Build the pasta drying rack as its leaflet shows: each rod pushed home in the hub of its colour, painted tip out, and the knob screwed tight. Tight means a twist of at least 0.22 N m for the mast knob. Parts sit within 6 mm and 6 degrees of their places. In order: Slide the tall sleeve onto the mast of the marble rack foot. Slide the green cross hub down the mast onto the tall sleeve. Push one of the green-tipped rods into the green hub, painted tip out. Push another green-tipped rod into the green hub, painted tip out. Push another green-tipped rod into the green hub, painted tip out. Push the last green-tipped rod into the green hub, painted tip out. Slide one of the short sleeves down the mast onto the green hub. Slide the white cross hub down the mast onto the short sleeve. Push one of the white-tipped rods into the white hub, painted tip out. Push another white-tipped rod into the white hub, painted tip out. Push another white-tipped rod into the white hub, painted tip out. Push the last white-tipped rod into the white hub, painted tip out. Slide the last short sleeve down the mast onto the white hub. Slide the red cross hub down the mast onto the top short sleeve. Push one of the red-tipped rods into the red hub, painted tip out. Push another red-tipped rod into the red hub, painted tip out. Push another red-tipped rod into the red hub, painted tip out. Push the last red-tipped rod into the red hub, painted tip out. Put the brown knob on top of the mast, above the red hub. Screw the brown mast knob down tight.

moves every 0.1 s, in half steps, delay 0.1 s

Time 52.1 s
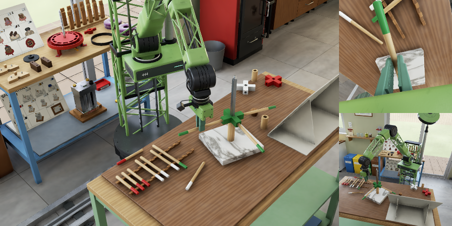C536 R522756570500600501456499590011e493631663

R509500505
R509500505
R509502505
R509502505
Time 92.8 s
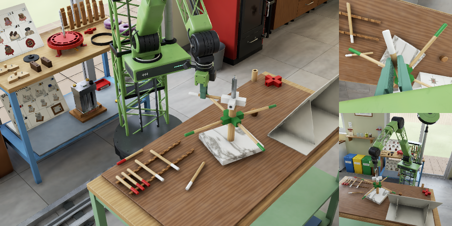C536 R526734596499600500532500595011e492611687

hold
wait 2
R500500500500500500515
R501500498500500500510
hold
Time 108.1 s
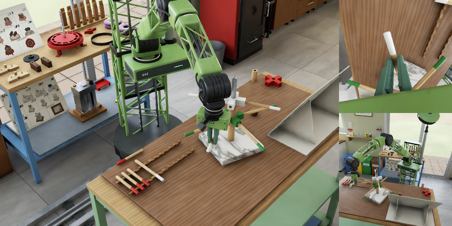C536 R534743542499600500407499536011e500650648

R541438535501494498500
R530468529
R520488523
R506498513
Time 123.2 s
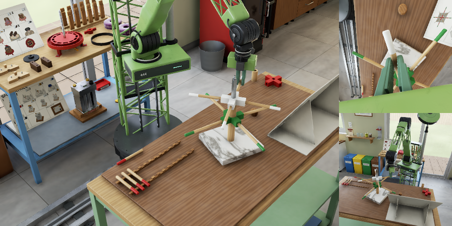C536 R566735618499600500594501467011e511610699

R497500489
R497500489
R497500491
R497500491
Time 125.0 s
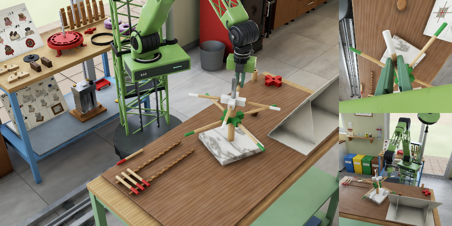C536 R565735614500600500594500467018e511611697

hold
hold
R500490500
R499474502
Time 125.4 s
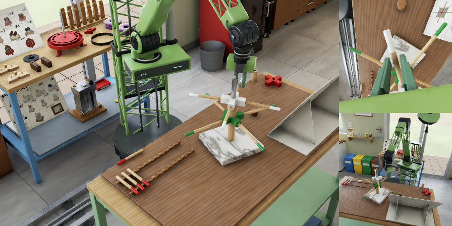C536 R565734614500600500594500467021e511611697

R499462529505500497500
R501460566510500495506
R499480599518502491500
R496512619527506488513
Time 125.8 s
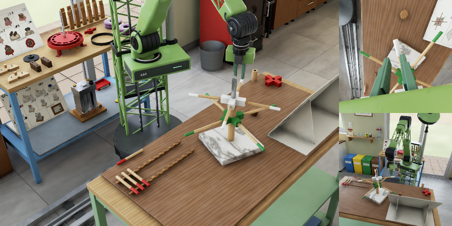C536 R565727624502600505594499467025e508607702

R495540625533508484500
R496550625535510482509
R500556622538516481500
R507564618539520479509
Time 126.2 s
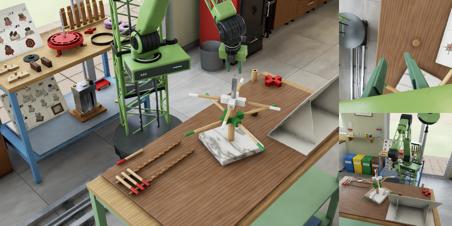C536 R564735651515595527592497460042e504603708

R519570609541526478500
R531574599541532478500
R541572575536532480500
R542564550529528482500
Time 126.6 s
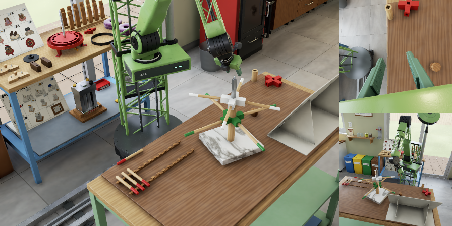C536 R570752675540578548579497439050e508608700

R534548530521522488500
R521530520511512493500
R508514513505504497500
hold
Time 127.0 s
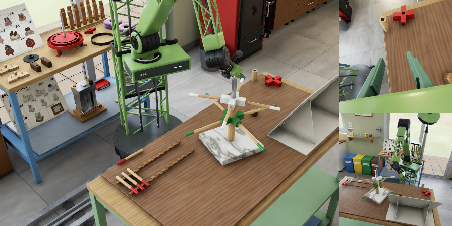C536 R575759680549571551572500431050e513613694

hold
hold
hold
B500500507
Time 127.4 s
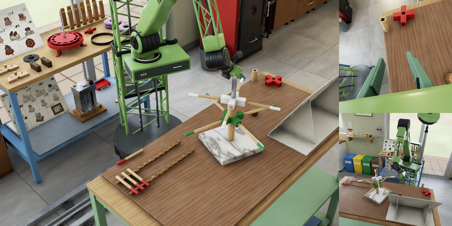C536 R575760680549571551572500431050e513614694

B500500522
B500500540
B500500554
B500500559
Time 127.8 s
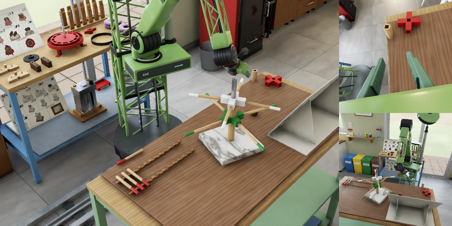C536 R587760694543571556579500439050e524614701

B500500556
R500500500 B500500546
B500500530
hold
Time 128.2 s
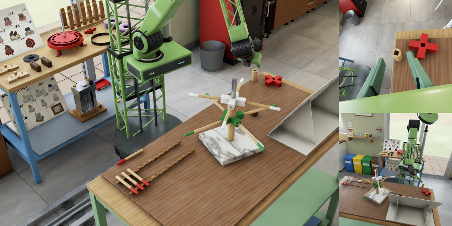C536 R599760713535571561587500450050e534614711

hold
hold
hold
hold
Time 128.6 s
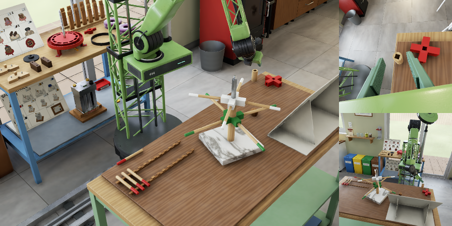C536 R599760714535571562587500451050e536614712

R501510503
R501520503
R503524503
R503520505
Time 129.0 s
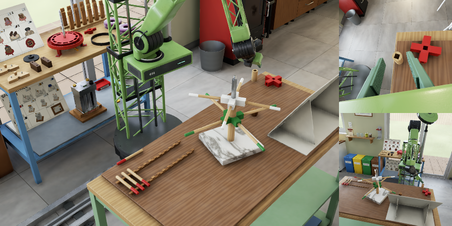C536 R600763714535571562587500451050e538616711

R501512503
R500504500
hold
hold
R504516506
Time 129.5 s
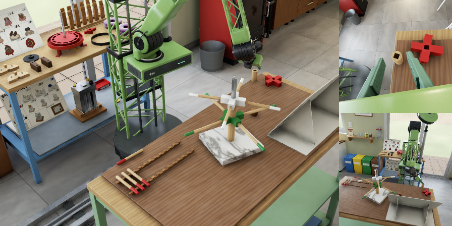C536 R600765715535571562587500451050e539617710

R506534513
R511550518
R512554521
R511548516
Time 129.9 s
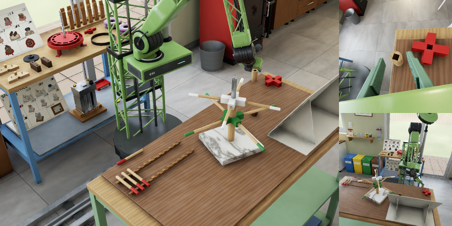C536 R601771717535571562587500451050e544621708

R508538513
R505526510
R504522508
R501512504
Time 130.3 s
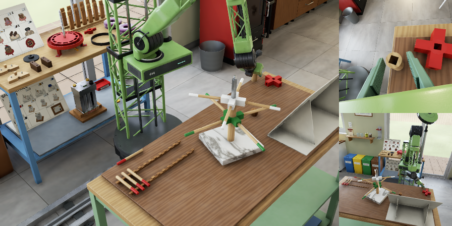C536 R603780720535571562587500451050e551627706

R501504503
hold
R501500498500500500460
R500500500500500500460
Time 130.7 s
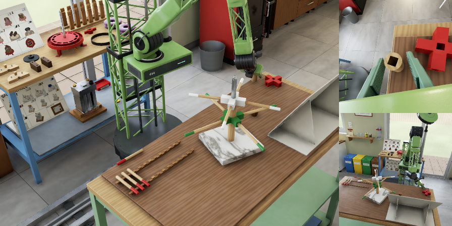C536 R604781721535571562587500451050e552628706

R500500500500500500460
R500500500500500500460
R500500500500500500471
R500500500
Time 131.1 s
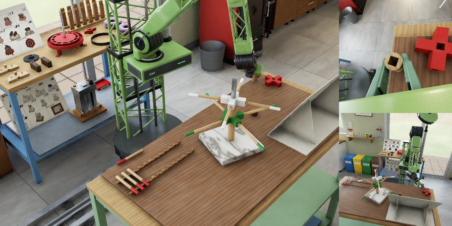C536 R604781721535571562587500451028e552628706

hold
hold
R500484500
R502468494
R504452470497508501500
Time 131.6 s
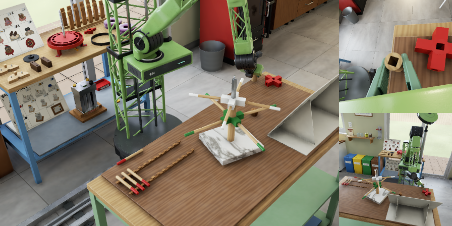C536 R604780721535571562587500451028e551627706

R509442440496516505500
R511434415496524507500
R512434401496528507500
R508436393496530505500
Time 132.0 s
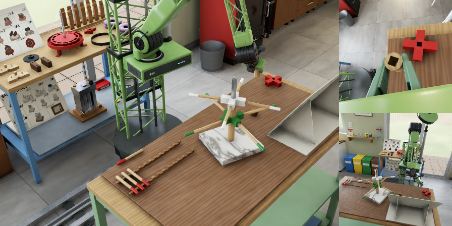C536 R605768709539573556581501442028e541619708

R504438392494532506500
R498438392494534506500
R494438392496534505500
R490438391497534503500
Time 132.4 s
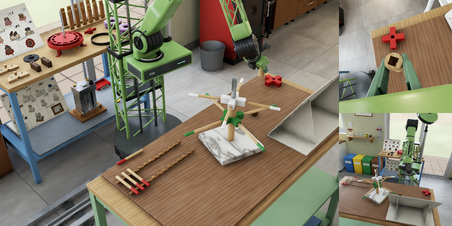C536 R606754686547577543565503424028e529612708

R485440392495534503500
R481438393495534503500
R476436393495536503500
R474438394496536501500
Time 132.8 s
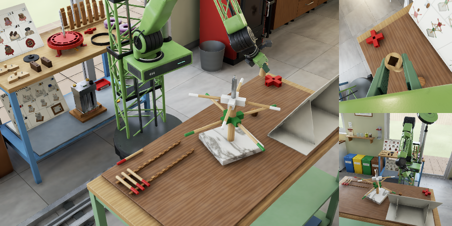C536 R602739659555579526541502409028e516607707

R469436397496536499500
R464438398498536499500
R460436398496536499500
R456436399497536497500
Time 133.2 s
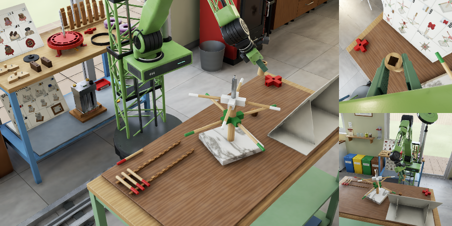C536 R596727639559580511518500402028e508604707

R452436404497536495500
R448438403497538495500
R445438406497538495500
R440438406497538495500
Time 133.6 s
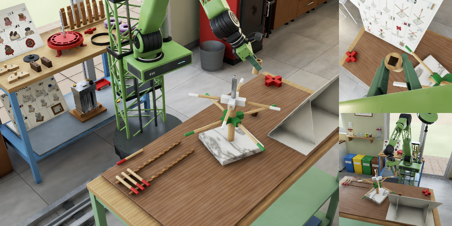C536 R585713618562578493491499400028e499601708

R436440407496536492500
R433444410497536491500
R432450414497536491500
R438462427498532493500
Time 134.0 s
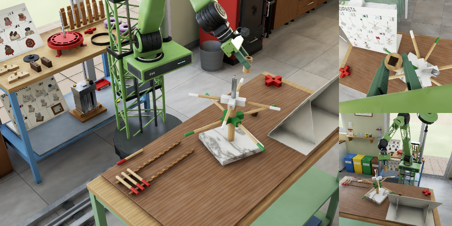C536 R569698595562574473461499408028e490599707

R446474442498526493500
R465490461497518495500
R478502478499510497500
R490504491
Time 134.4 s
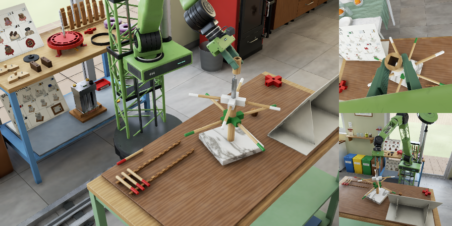C536 R560694585560571463447500415028e486599706

R497502497500502500500
R502500501
hold
R500502500
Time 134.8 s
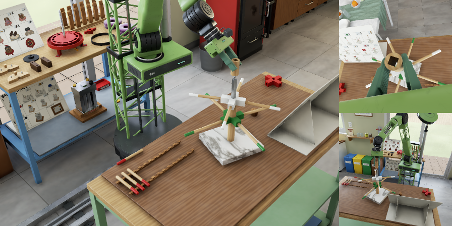C536 R559694584559571461445500417028e486599706

R500510500
R503518499498500499500
R503522499
R500522500
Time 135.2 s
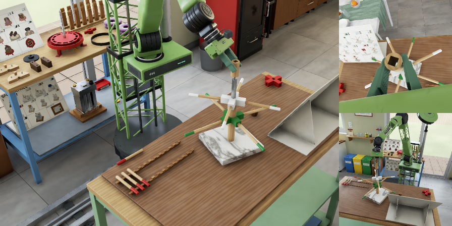C536 R559697583559570460445500417028e487600705

R500524500
R500528500
R500540500
R500552500
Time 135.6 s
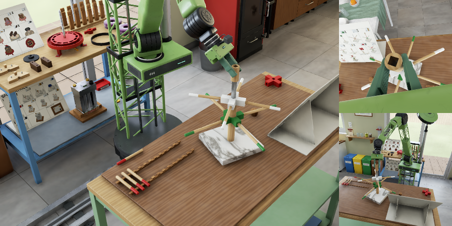C536 R559703583559570460445500417028e488601702

R500564500
R500566500
R500554500
R500536500
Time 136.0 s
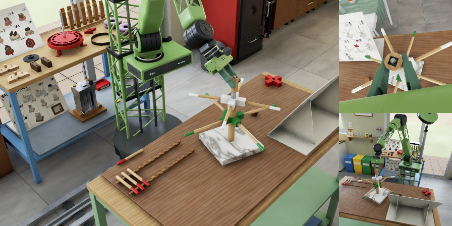C536 R559716583559570461445500417028e490605696

R499522502
R500516500
R500508500
hold
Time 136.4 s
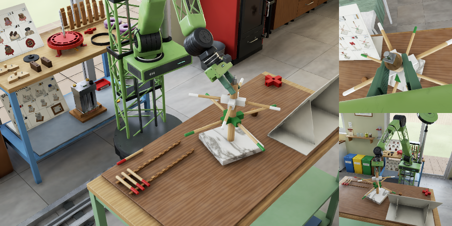C536 R559721583559570460445500417028e490606695

hold
R500500500500500500515
hold
hold
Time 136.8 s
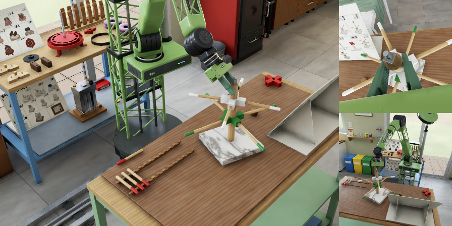C536 R559721583559570460445500417032e490606695

hold
R499500502
R489494507
R477486518
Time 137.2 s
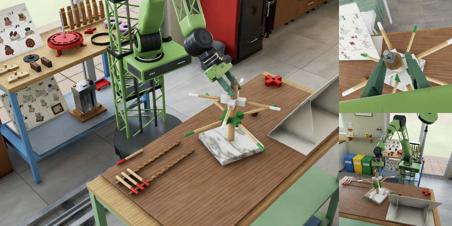C536 R558720584559570461445500417043e490606695

R463474536499498502500
R461470554501494503500
R497478579501484504500
R543498594502474507500
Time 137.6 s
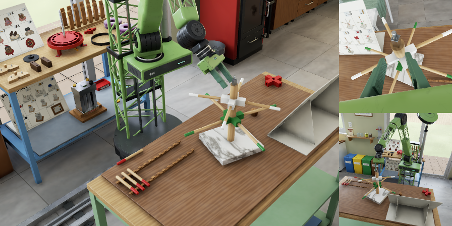C536 R552715596560571464450498414043e485599705

R574516600502470507500
R580524596502468507500
R583532593502468507500
R584538591502468507500
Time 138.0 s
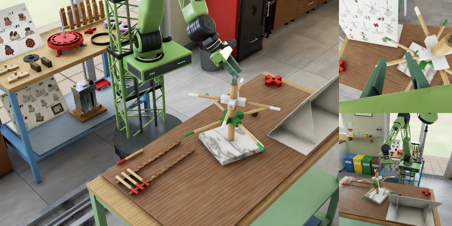C536 R567719614563574476468497405043e490598710

R581540592502470507500
R577542593502470507500
R572546593502470507500
R570548593501470504500
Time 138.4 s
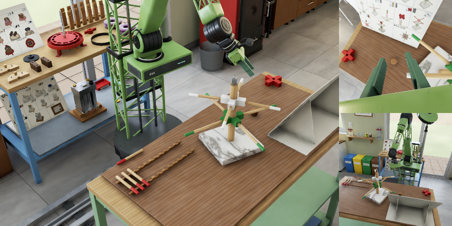C536 R586729636562578493492497400043e502600712

R566550594501470504500
R561552594503470505500
R559554595501470504500
R554556598501472504500
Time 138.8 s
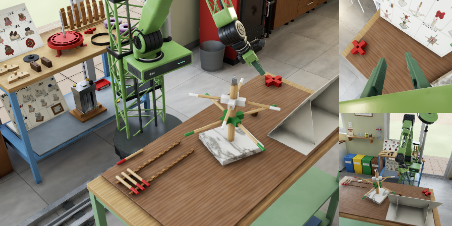C536 R600740657559580507515497401043e514603713

R549558599501472504500
R546558597501472504500
R541562598501472504500
R536564601501472504500
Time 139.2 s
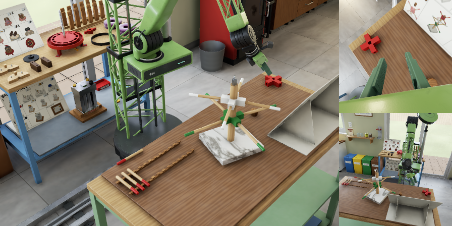C536 R610753679554582518535498406043e527608715

R531566599501474503500
R526568593501476503500
R518560578501480503500
R514550559501484503500
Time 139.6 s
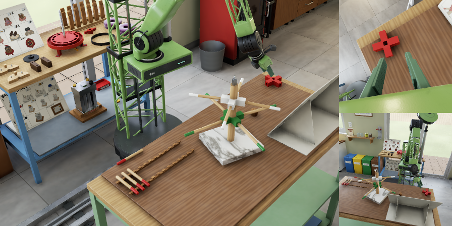C536 R615766697548583527550499413043e538613716

R508536539501490503500
R506526521
R502512507
hold
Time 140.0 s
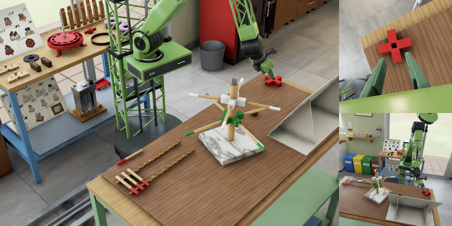C536 R617773704545584530555500417043e546618716

hold
R502512501
R505524504
R509538505
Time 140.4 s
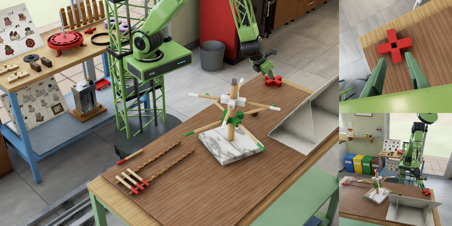C536 R618776704545584530555500417043e548619715

R510544508
R511540506
R507532504
R503522503
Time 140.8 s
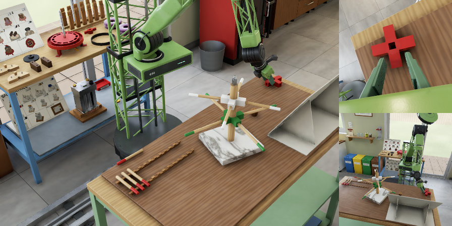C536 R620784705545584530555500417043e554625713

R504518501
R502510501
hold
hold
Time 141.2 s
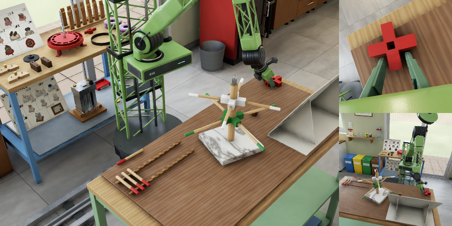C536 R620787706545584530555500417043e556627712

R500498500500500500460
R500500500500500500460
R500500500500500500460
R500500500500500500466
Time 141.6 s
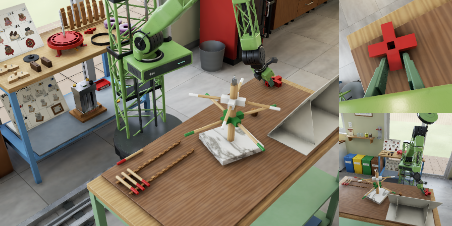C536 R620787706545584530555500417027e556627712

hold
hold
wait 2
R500484500
R501464496
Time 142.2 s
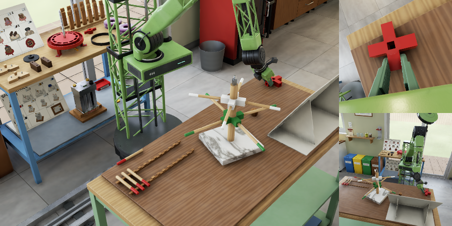C536 R620786706545584530555500417024e555626713

R502438473502508501500
R505422447506516502500
R501412427507522504500
R495410414506526506500
